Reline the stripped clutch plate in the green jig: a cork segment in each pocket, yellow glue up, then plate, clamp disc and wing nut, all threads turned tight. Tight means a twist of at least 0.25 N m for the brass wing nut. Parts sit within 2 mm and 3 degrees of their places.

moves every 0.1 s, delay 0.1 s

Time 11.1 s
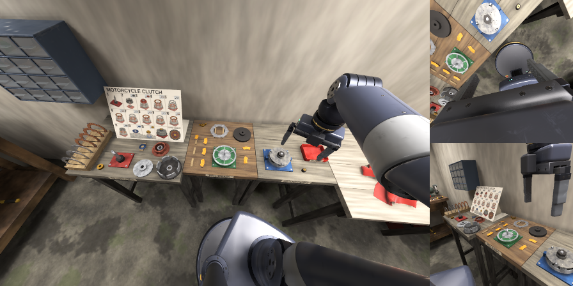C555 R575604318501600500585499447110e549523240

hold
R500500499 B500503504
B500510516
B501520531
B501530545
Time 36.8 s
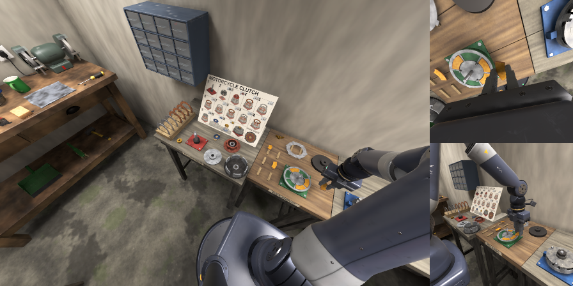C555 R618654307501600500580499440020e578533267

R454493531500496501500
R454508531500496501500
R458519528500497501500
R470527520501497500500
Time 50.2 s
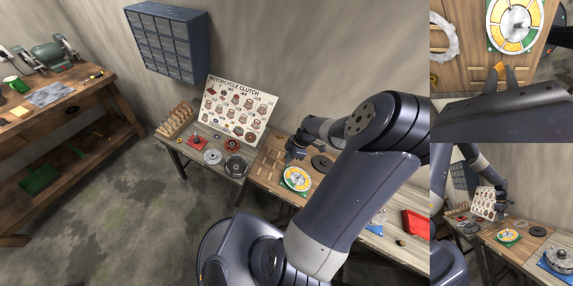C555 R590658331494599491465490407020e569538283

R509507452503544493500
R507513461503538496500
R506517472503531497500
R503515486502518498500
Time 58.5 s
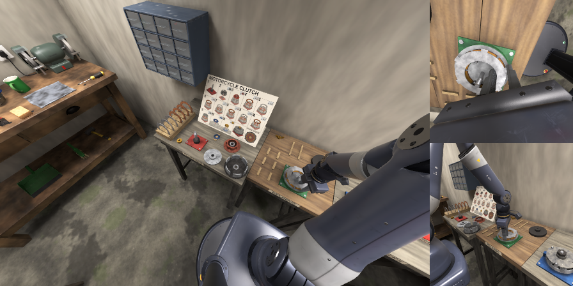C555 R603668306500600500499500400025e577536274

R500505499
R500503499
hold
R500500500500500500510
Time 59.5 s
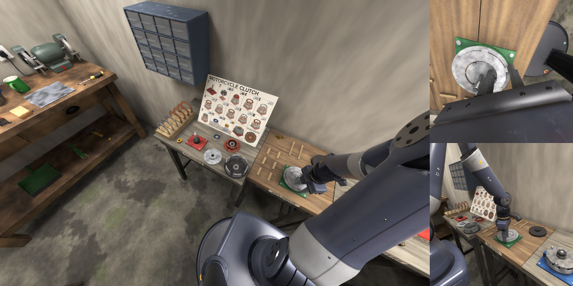C555 R603670306500600500499500400033e578537275

R502476501
R508462506
R516453512500501500519
R527458521
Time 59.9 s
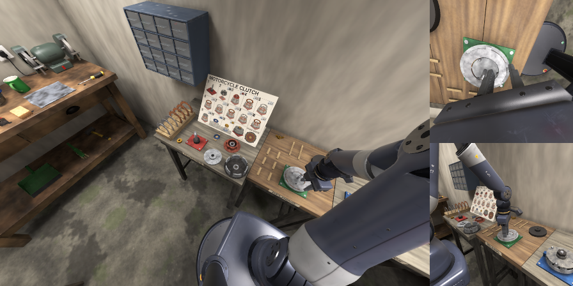C555 R606657308500600500499500400035e572532267

R538469529500502500500
R545484534500502500500
R548495536500502500500
R548502537500502500500
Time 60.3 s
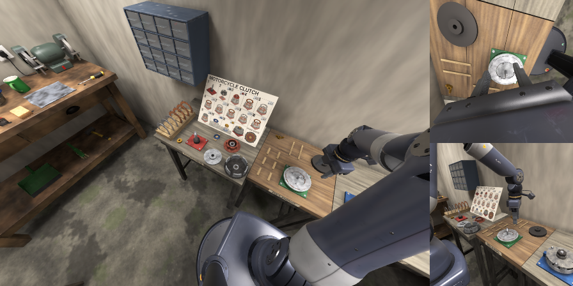C555 R623646321500600500496500400052e581537273

R547507536501502500500
R543519533501503499500
R538531528
R525538519500501499500
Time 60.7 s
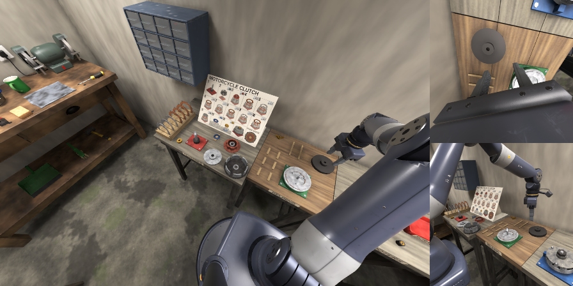C555 R643652337500600500492500400052e594552285

R513537509
R505528504501501499500
R501516501
R499508499
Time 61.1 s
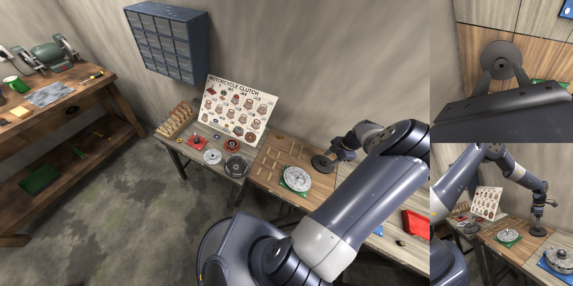C555 R648665341501600500490500400052e599561290

R499504499
hold
hold
R500499499
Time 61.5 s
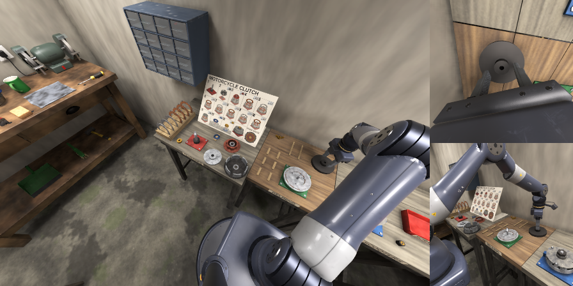C555 R648667341501600500490500400052e599561290

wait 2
R500506499
R500512499
R500512498
R500508498
R500505499
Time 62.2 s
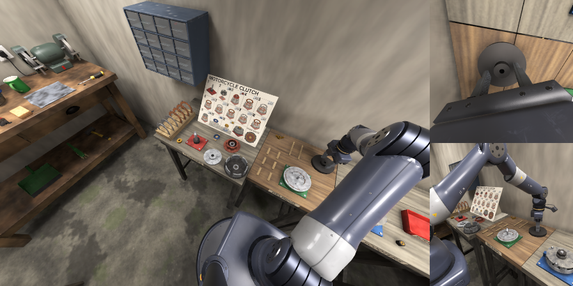C555 R648672341501600500491500400052e601564291

R500502499
R500500499
R500499499500500500472
hold
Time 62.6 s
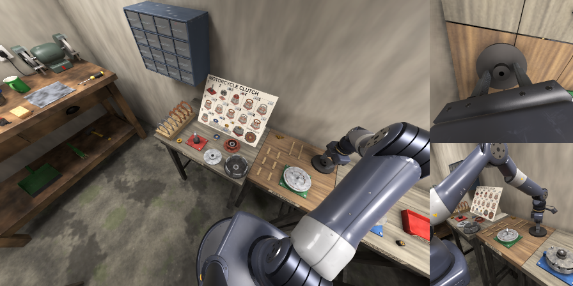C555 R649673341501600500491500400051e601564292

hold
hold
hold
hold
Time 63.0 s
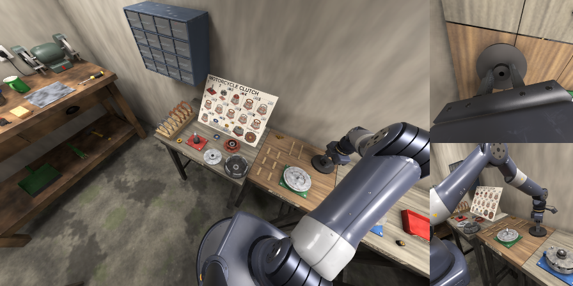C555 R649673341501600500491500400035e601564292

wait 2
R499492499
R498483499
R494466497
R487453493
R475452487
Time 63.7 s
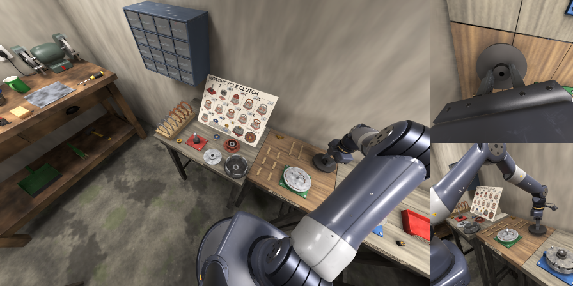C555 R646664339501600500490500400035e596556287

R463462481
R453475477
R449487474
R447495473
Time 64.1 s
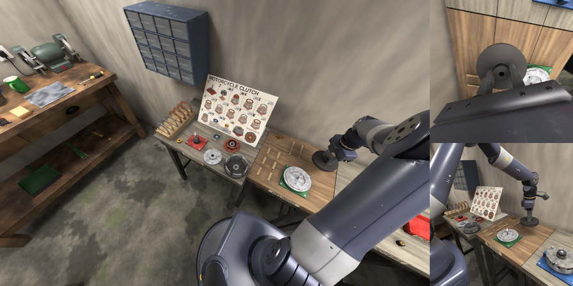C555 R630651331501600500491500400035e583541278

R450497474
R455498477
R465499482
R478499487
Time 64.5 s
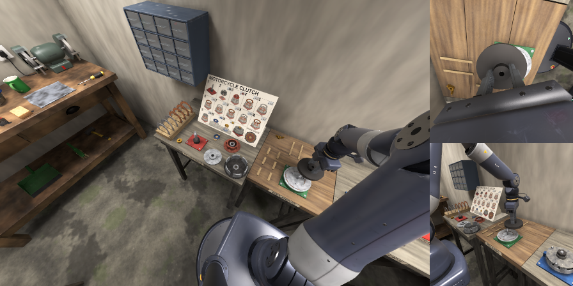C555 R609651321501600500491500400035e572533271

R488499492
R494499497
R497499499
hold
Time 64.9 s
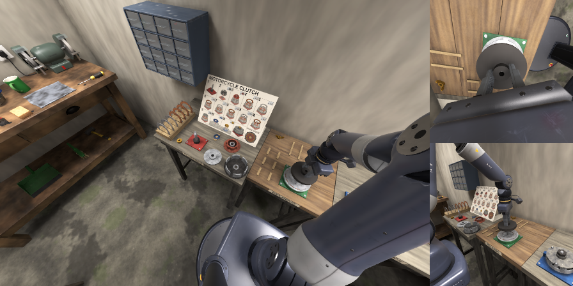C555 R604652319501600500491500400035e570532270

hold
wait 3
R501499498
R501500498500500501500
R500501498
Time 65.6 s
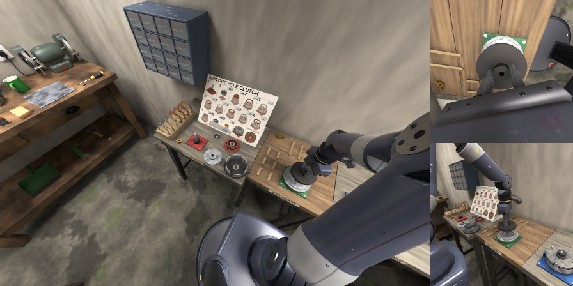C555 R604652318501600500491500400035e571533270

R500502499
R500504499
R500505499
R500507499
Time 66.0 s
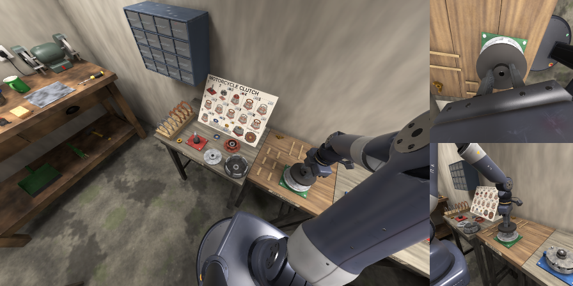C555 R604655318500600500491500400035e572534272

R500509499
R500511499
R500511499
R500510499
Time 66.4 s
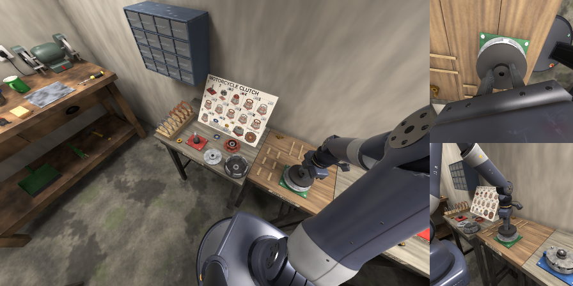C555 R604661318500600500491500400035e575536275

R500507499
R500504499
R500502499
R500500499
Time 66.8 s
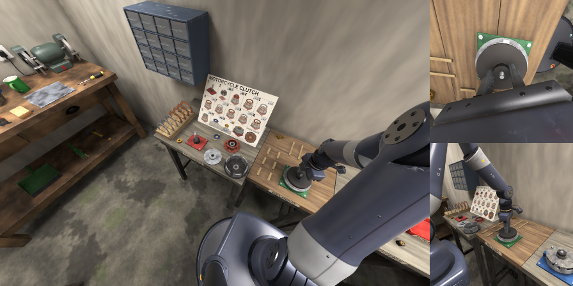C555 R604665318500600500491500400035e576538277

hold
hold
R500500499500500500511
hold
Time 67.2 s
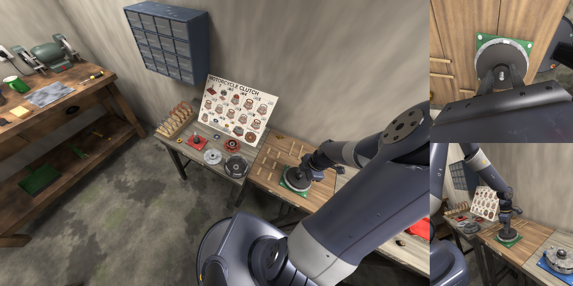C555 R604665318500600500491500400036e576538278

R500499499
hold
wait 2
R500489501500498500500
R500477506501493499518
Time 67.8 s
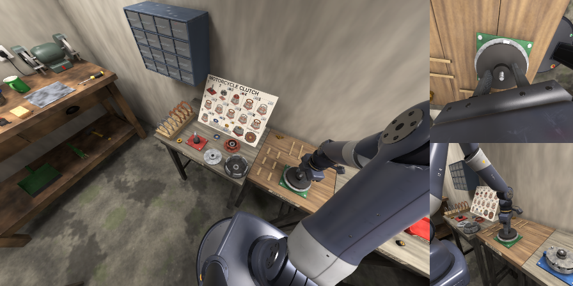C555 R604665318500600500491500400046e576537277

R499469522502484499500
R498469538502476499500
R498477551501471499500
R498488558501470499500
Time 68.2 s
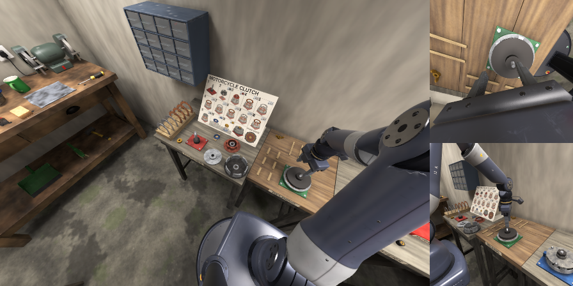C555 R604652331502600502519502402064e572536278

R497497561502471499500
R497500560503471498500
R497501561503470498500
R498502559502471498500
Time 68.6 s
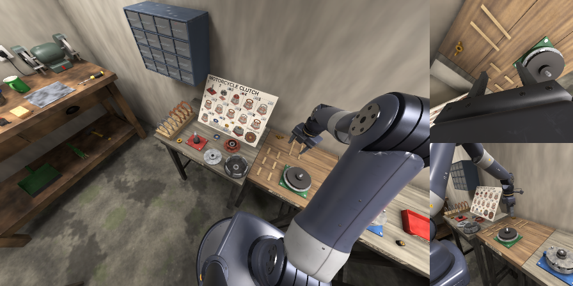C555 R602650358502600505561503421064e573546293

R498510558502471497500
R498520555502471497500
R498529540502475498500
R500533524502481498500
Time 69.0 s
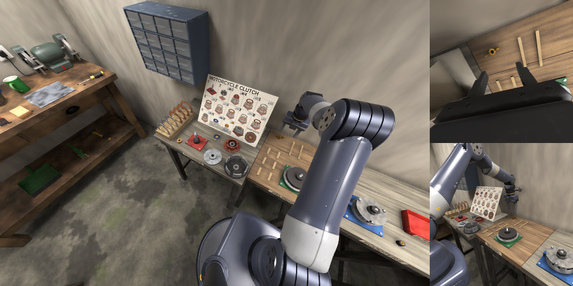C555 R601657382503600507589501454064e574563308

R500525509502489498500
R500516502
R500508499501499500500
R501503499
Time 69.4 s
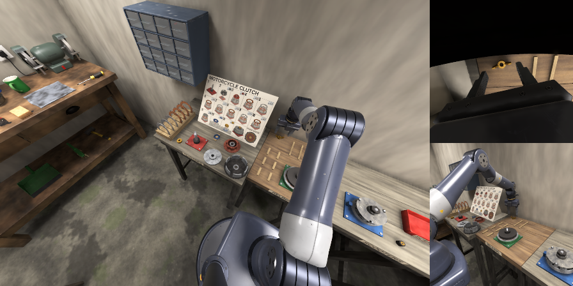C555 R601667387504600509595500467064e574568311

R501500499
hold
hold
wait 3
R500507500
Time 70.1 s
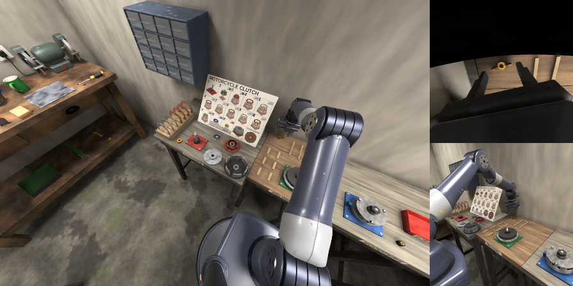C555 R601667387503599510595500467064e574569311

R500514500
R500515500
R501511500
R501506500
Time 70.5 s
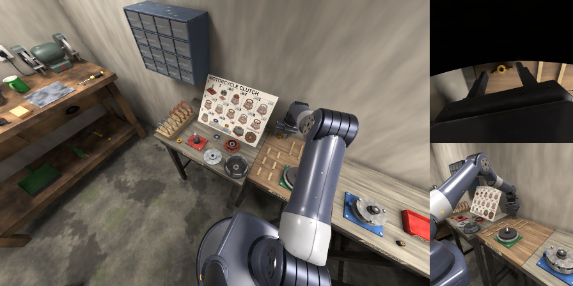C555 R601673387503599509595500467064e575572313

R500503499
hold
hold
R500499499500500500481
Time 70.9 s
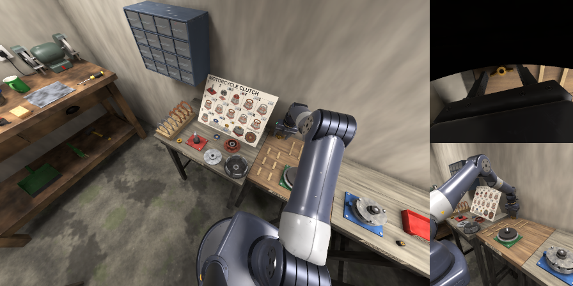C555 R601675387503599510595500467064e575573313

hold
hold
hold
hold
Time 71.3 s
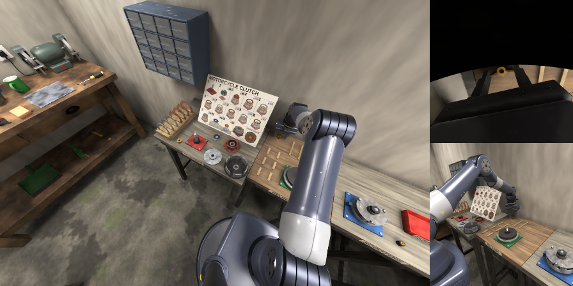C555 R601675387503599509595500467051e575573313

hold
R501488498
R501477493500502500500
R500474476500507501500
R499480460499512501500
R500499461499513501500
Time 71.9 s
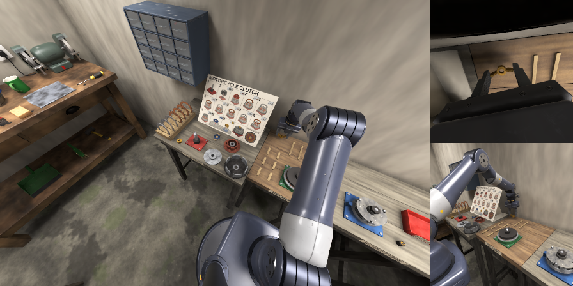C555 R601666380503600509592501460051e574561306

R500520471499511501500
R500523484499507501500
R500514494499503500500
R500507498
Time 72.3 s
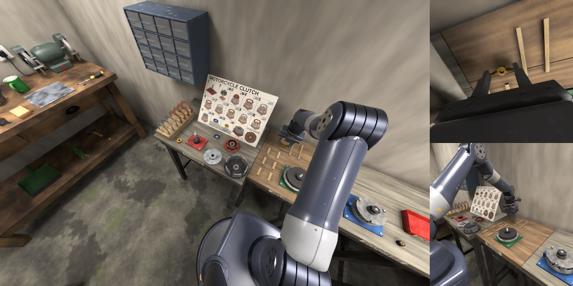C555 R601673370503600507586501448051e575561305

R500504499
hold
R500499499501500500511
hold
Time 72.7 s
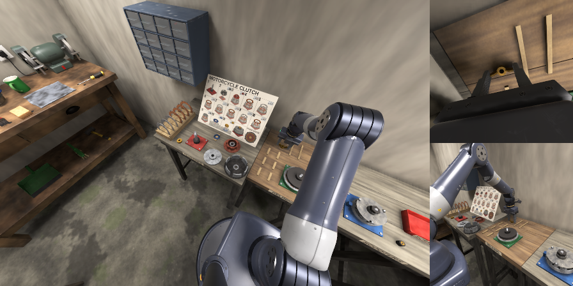C555 R601675370504600507585501448052e575561306

hold
hold
hold
hold
R500494499499495500500
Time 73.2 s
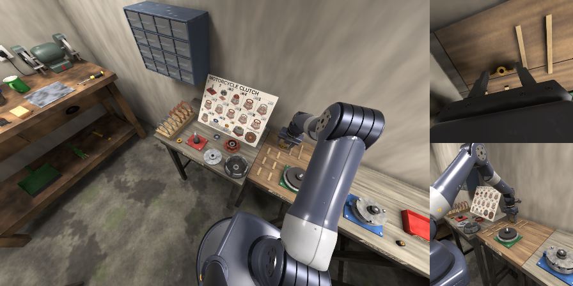C555 R601674370504600508585501448062e575561306

R500489499499486499500
R500489499498472499500
R499492498497459499500
R500494498497453498500
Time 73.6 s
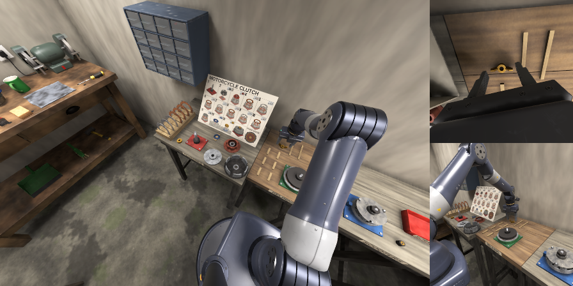C555 R601670370502600505599498486062e575560305

R500495498497451498500
R499495499497451499500
R500495499497453500500
R500496499498458500500
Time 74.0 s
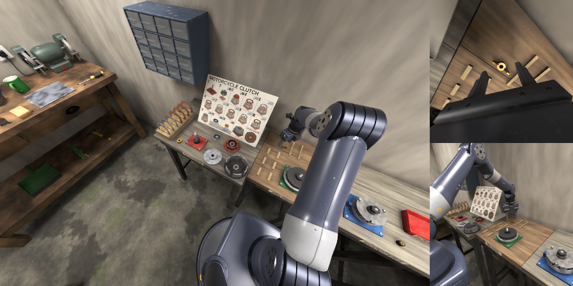C555 R601668370501600501583498556062e575560305

R501497499499465501500
R501499500499476501500
R500502499499486500476
R500502499500493499500
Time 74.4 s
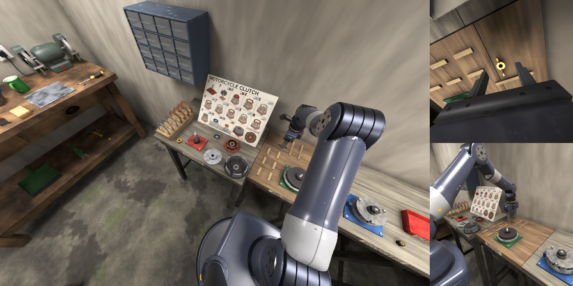C555 R601669370500600499555500584056e576562306

R500501499
hold
R500500499500500501500
hold
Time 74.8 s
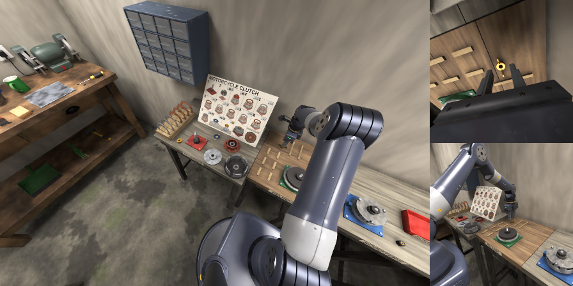C555 R601669370500600500553500585038e576562306

R500499499500500500500
hold
hold
hold
R500507498
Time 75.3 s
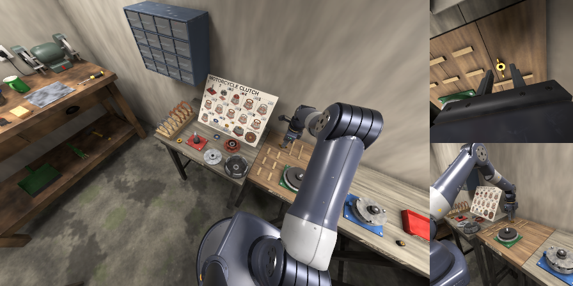C555 R601669370500600500553500585038e576562306

R500515498
R499516498
R499512499
R499507499
